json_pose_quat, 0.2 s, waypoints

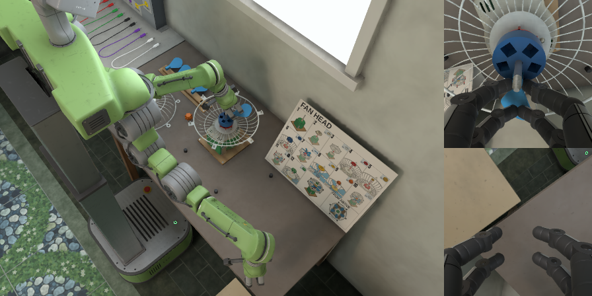R 122 -669 99, 0 1 -100, 56 83 1, 36, tips 19 -26 147, 18 26 146, -18 26 147, -18 -26 147. L 469 -206 186, 35 -16 -92, 31 95 -4, 7, tips 18 11 147, 18 -13 147, -18 -6 146, -18 6 145. Base. Camera -165 -854 1350, 35 40 -84, 75 -66 0
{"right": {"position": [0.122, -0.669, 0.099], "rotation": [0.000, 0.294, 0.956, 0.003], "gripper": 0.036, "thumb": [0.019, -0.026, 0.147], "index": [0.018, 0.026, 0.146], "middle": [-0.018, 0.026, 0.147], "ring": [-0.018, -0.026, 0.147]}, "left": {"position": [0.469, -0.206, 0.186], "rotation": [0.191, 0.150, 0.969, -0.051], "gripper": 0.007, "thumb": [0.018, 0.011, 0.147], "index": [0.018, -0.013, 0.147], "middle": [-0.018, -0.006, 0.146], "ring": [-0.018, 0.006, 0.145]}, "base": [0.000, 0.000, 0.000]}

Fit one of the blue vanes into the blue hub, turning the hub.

{"right": {"ring": [-0.018, -0.025, 0.147]}, "left": {"position": [0.469, -0.206, 0.185], "gripper": 0.000, "thumb": [0.018, 0.001, 0.143], "index": [0.017, 0.002, 0.141], "middle": [-0.018, 0.004, 0.141], "ring": [-0.018, -0.004, 0.140]}}
